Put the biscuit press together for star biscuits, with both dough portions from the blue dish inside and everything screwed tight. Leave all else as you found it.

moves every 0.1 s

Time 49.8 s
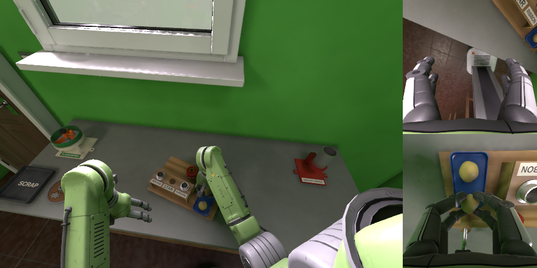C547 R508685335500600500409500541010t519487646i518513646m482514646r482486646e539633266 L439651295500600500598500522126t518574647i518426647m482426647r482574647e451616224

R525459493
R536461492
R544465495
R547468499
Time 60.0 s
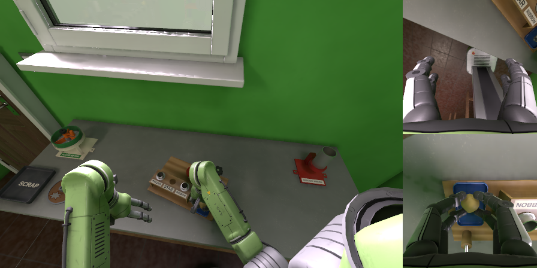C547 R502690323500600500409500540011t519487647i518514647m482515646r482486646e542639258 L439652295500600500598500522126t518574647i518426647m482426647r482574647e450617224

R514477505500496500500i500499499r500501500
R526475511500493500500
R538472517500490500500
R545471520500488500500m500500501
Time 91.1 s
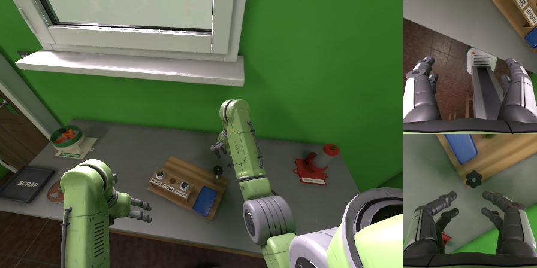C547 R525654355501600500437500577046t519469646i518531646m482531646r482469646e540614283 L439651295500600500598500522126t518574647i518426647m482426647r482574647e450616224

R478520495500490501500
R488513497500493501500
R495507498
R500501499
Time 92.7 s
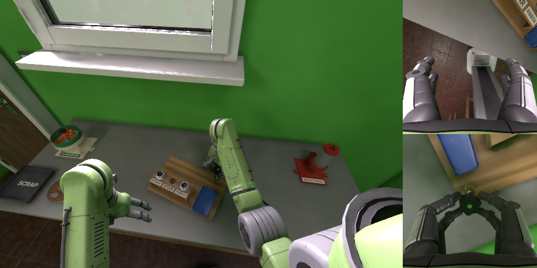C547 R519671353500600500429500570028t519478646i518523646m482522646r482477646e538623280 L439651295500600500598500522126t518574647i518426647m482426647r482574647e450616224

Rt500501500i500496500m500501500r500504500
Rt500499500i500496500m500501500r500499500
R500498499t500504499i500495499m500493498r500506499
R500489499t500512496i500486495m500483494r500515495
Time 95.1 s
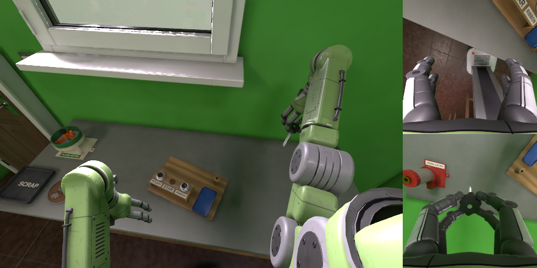C547 R591617368499600500401499486021t519482646i518518646m482519646r482481646e565582301 L439652295500600500598500522126t518574647i518426647m482426647r482574647e450617224

R552482499500482499500e527484512
R553488497501482499500e529493511
R554493496501483499500
R555498495501483499500
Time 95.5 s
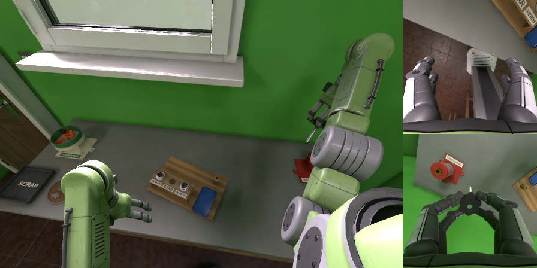C547 R613612368500600500408499462021t519482646i518518646m482519646r482481646e577575305 L439652295500600500598500522126t518574647i518426647m482426647r482574647e450617224

R554502494501483499500
R550505494501484499500e530501507
R544507495501485499500e527503506
R533510496501488499500e520505504
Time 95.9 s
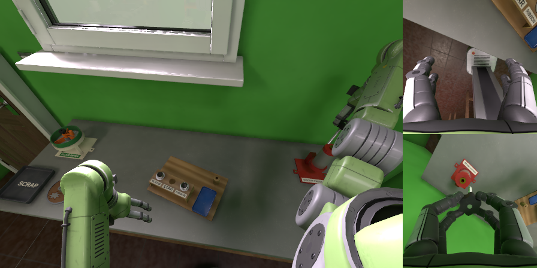C547 R634613366499600500419499442021t519482646i518518646m482519646r482481646e589573308 L438651295500600500598500522126t518574647i518426647m482426647r482574647e450617224

R520510497501492499500e513506502
R509507498500496499500
hold
hold
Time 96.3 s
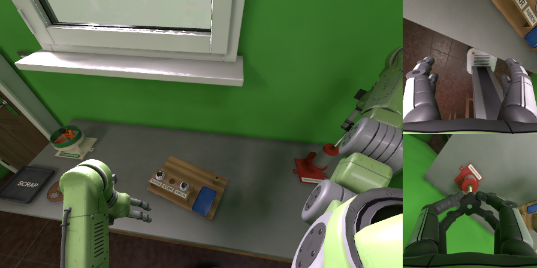C547 R640616365500600500423500436021t519482646i518518646m482519646r482481646e593574308 L438651295500600500598500522126t518574647i518426647m482426647r482574647e450616224

hold
R499499498501500500500
R499499498
R499500499
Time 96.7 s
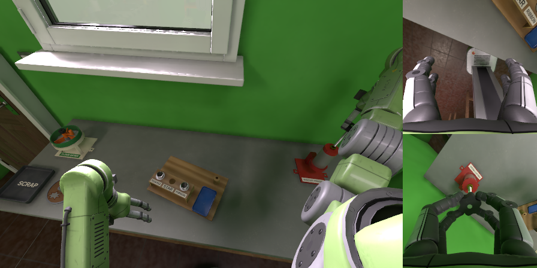C547 R640616365500600500423500436021t519482646i518518646m482519646r482481646e593575308 L438651295500600500598500522126t518574647i518426647m482426647r482574647e450616224

R499501500
R499503500
R499504499
R499504498
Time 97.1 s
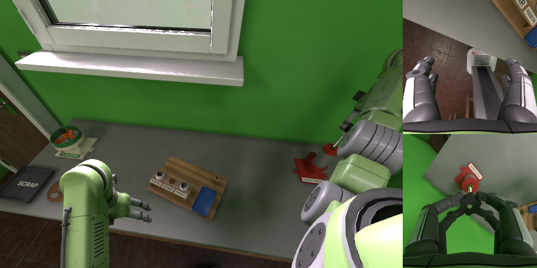C547 R640618366500600500423500436021t519482646i518518646m482519646r482481646e593576308 L438651295500600500598500522126t518574647i518426647m482426647r482574647e450616224

R499503498
R499504498
R499506498
R499499499
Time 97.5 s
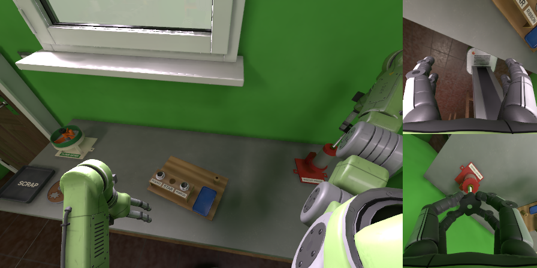C547 R641618366500600501423501436021t519482646i518518645m482519646r482481646e593577309 L439651295500600500598500522126t518574647i518426647m482426647r482574647e450616224

hold
hold
hold
hold
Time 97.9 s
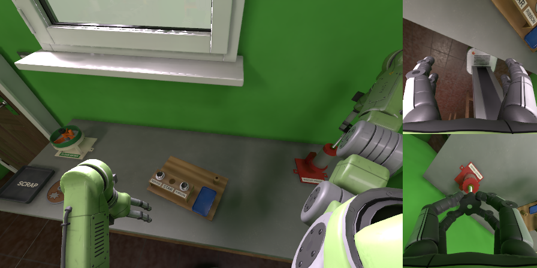C547 R640619366500600500423500436021t519482646i518518645m482519646r482481646e593576308 L438651295500600500598500522126t518574647i518426647m482426647r482574647e450616224

hold
hold
R499499498
R499501498
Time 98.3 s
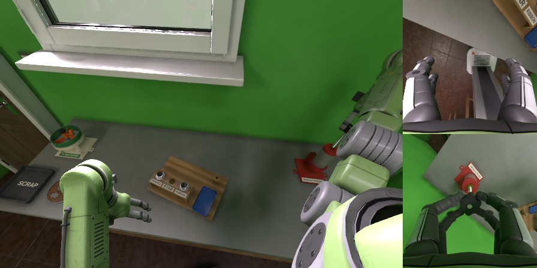C547 R640618366500600500423500436021t519482646i518518646m482519646r482481646e593577309 L438651295500600500598500522126t518574647i518426647m482426647r482574647e450616224

R499502498
R499502499
R499502499
R499501498
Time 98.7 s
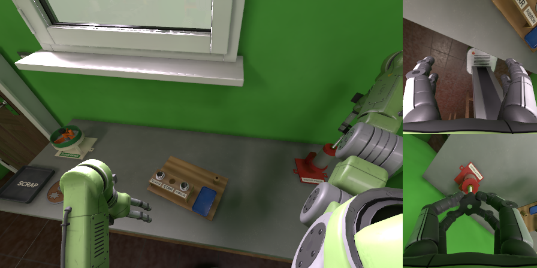C547 R640620366500600500423500436021t519482646i518518645m482519646r482481646e593578308 L438651295500600500598500522126t518574647i518426647m482426647r482574647e450616224

R499501498
R499501498
R499502499
R499502499r501523490
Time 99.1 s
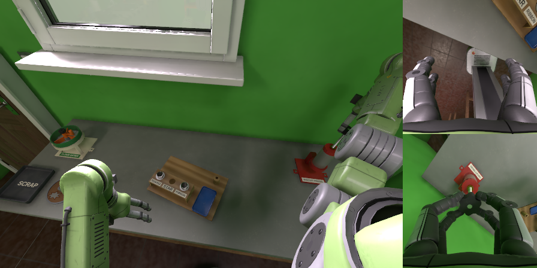C547 R640621366500600500423500436021t519482646i518518645m482519646r482481646e593579308 L438651295500600500598500522126t518574647i518426647m482426647r482574647e450616224

R499501499
R500502499
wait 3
R499502499
R499503499
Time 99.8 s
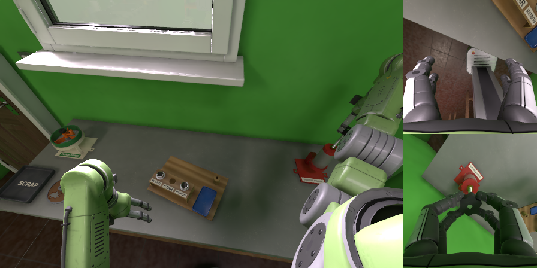C547 R641621366500600500423500436021t519482646i518519646m482519646r482481646e593579309 L439651295500600500598500522126t518574647i518426647m482426647r482574647e450616225

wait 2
R499502498
R499501499
R499500499
R499500499
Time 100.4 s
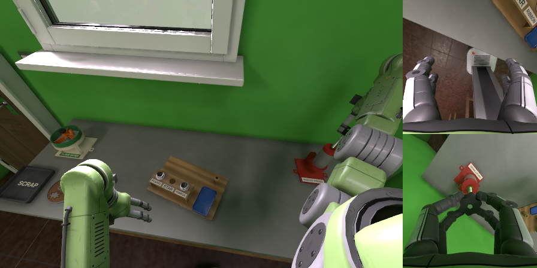C547 R640621366500600500423500436021t519482646i518519646m482519646r482481646e593579308 L439651295500600500598500522126t518574647i518426647m482426647r482574647e450616224

R500500499
R500499499
R500499499
R500498498
hold
R500499499
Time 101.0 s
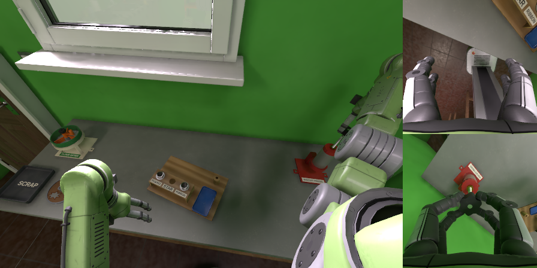C547 R640621366500600500423500436021t519482646i518519646m482519646r482481646e593579308 L439651295500600500598500522126t518574647i518426647m482426647r482574647e450616224

R500500499
R499501498
R499502498
hold
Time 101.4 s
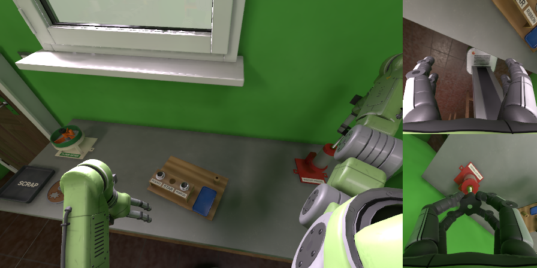C547 R641621366500600501423500436021t519482646i518519646m482519646r482481646e593579308 L439651295500600500598500522126t518574647i518426647m482426647r482574647e450616224

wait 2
R499501498
R498500497
R498500498
R498499500
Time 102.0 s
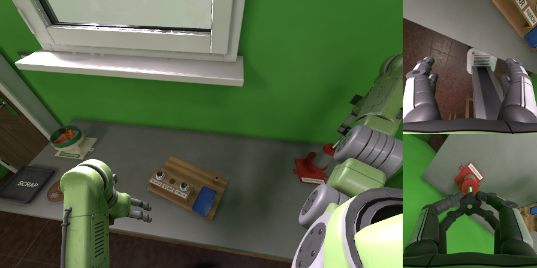C547 R640621365500600500423500436021t519482646i518519646m482519646r482481646e593579308 L438651295500600500598500522126t518574647i518426647m482426647r482574647e450616224

R498499498
R499500497
R499501497
hold
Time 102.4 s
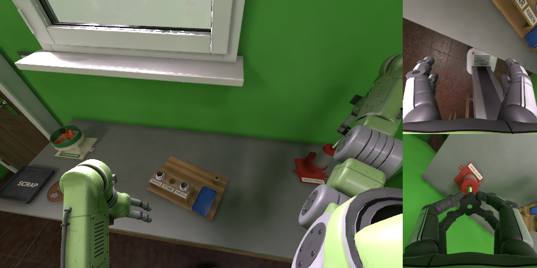C547 R640621365500600501423500436021t519482646i518518646m482519646r482481646e593579308 L438651295500600500598500522126t518574647i518426647m482426647r482574647e450616224

R499502498
hold
R499501500
R499500501
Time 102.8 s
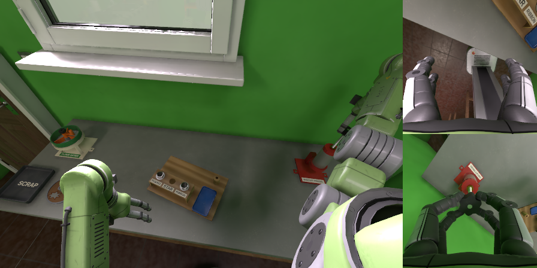C547 R640621366500600500423500436021t519482646i518519646m482519646r482481646e593579308 L439651295500600500598500522126t518574647i518426647m482426647r482574647e450616224

hold
R500499500
R500499501
R500499501
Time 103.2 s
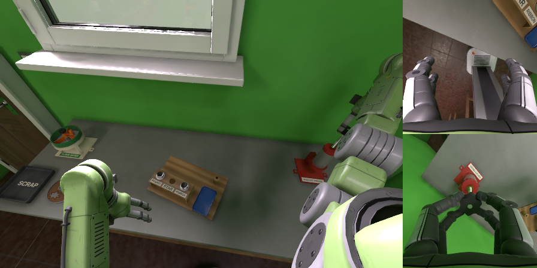C547 R640621366500600500423500436021t519482646i518519646m482519646r482481646e593579309 L439651295500600500598500522126t518574647i518426647m482426647r482574647e450616225

R501497500i501479492m501477491r501523490
R500498499
R500500498i501478491m501477491r501523490
R500501499
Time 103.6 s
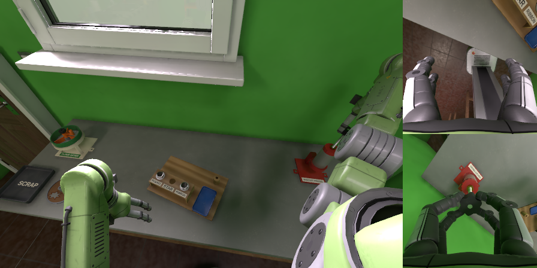C547 R641621366500600500423500436021t519482646i518519646m482519646r482481646e593579309 L439651295500600500598500522126t518574647i518426647m482426647r482574647e450616224

R500502498
hold
R501501499
R502500499
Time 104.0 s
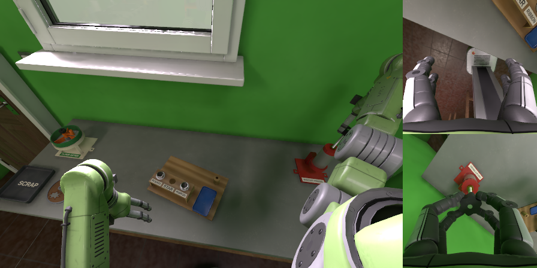C547 R641621366500600500423500436021t519482645i518519646m482519646r482481646e593579309 L439651295500600500598500522126t518574647i518426647m482426647r482574647e450616224

R502500498
R502499497
R501499498
hold
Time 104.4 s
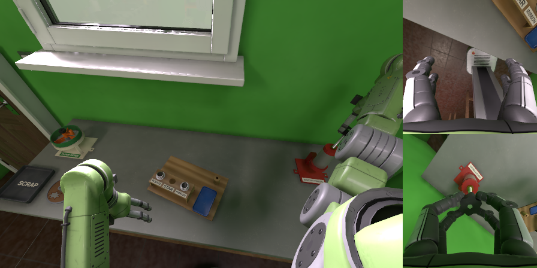C547 R641621366500600500423500436021t519482646i518519646m482519646r482481646e594579308 L439651295500600500598500522126t518574647i518426647m482426647r482574647e450616224

R500500498t499514495i501478491m501477491r501523490
R500501498i501478491m501477490r501523490
R500502498
R501502498
R501501497
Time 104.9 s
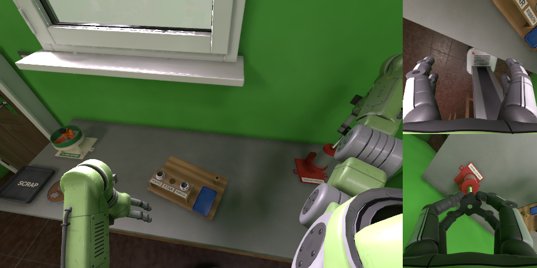C547 R641621366500600500423500436021t519482646i518519646m482519646r482481646e593579308 L439651295500600500598500522126t518574647i518426647m482426647r482574647e450616224

R501500496
R500500497
R499501498
hold
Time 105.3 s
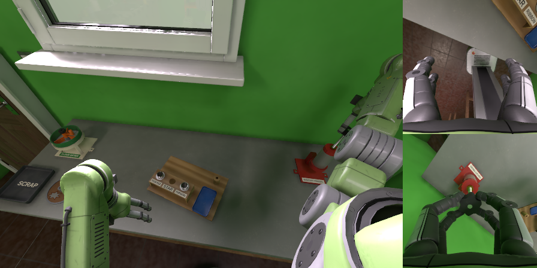C547 R640621365500600500423500436021t519482646i518519646m482519646r482481646e593579308 L439651295500600500598500522126t518574647i518426647m482426647r482574647e450616224

R500502497
R500503498
R499502497
R499501497
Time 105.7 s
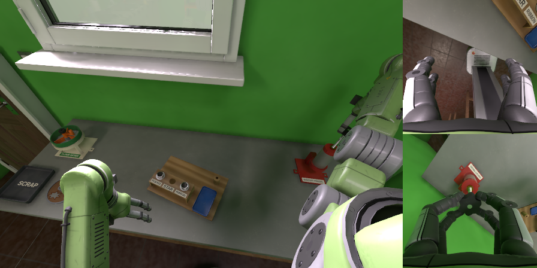C547 R640621365500600501423501436021t519482646i518518646m482519646r482481646e593579308 L439651295500600500598500522126t518574647i518426647m482426647r482574647e450616224

hold
hold
R499501498
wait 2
R498500497
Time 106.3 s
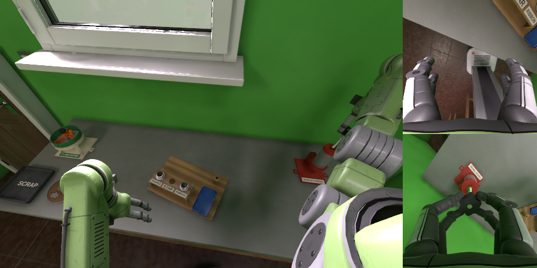C547 R640621366500600500423500436021t519482646i518518646m482519646r482481646e593579308 L439651295500600500598500522126t518574647i518426647m482426647r482574647e450616224

hold
R497500498t499515494i501479491m501478491r501523490
R497498498
R498499498
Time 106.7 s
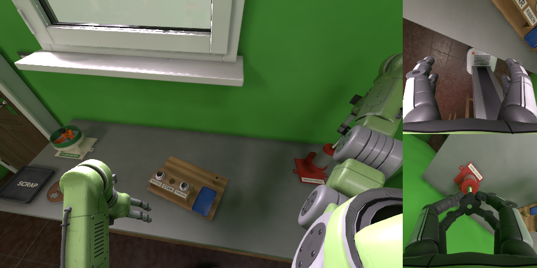C547 R640621365500600500423500436021t519482646i518518646m482519646r482481646e592579308 L438651295500600500598500522126t518574647i518426647m482426647r482574647e450616224

hold
R499500498i501479491m501478491r501523490
R499501498
Ri501479491m501478491r501523490
R498502498
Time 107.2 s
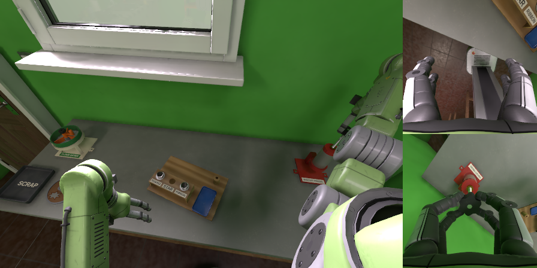C547 R640621365500600501423501436021t519482646i518518646m482519646r482481646e592579308 L438651295500600500598500522126t518574647i518426647m482426647r482574647e450616224

R497501499
R498500500
Ri501479491m501478491r501524489
R499501499i501479491m501478491r501523490
Ri501479491m501478491r501523490
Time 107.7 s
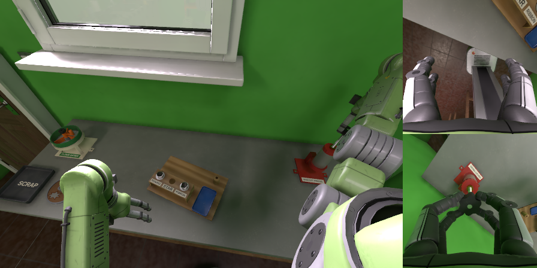C547 R640621366500600500423500436021t519482646i518518646m482519646r482481646e592579308 L438651295500600500598500522126t518574647i518426647m482426647r482574647e450616224

R499502499
hold
R498501500
R498500502
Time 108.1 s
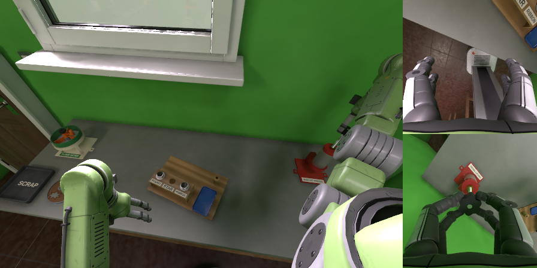C547 R640621366500600500423500436021t519482646i518518646m482519646r482481646e593579309 L439651295500600500598500522126t518574647i518426647m482426647r482574647e450616225

Ri501479492m501478491r501523490
R498499502i501479492m501478491r501523490
R499499501i501479492m501478491r501523490
R499500500i501479491m501478491r501523490
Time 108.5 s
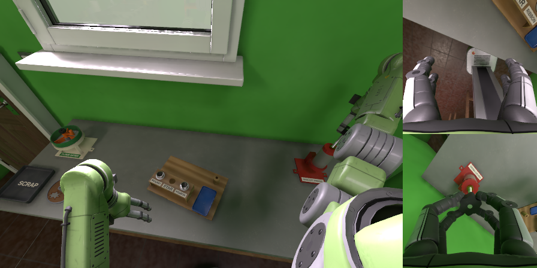C547 R640621366500600500423500436021t519482646i518519646m482519646r482481646e593579309 L438651295500600500598500522126t518574647i518426647m482426647r482574647e450616225

Ri501479491m501477491r501523490
R499501499i501478491m501477491r501523490
Ri501479491m501477491r501523490
R499501500i501478491m501478491r501523490
R500500501i501478491m501478491r501523490
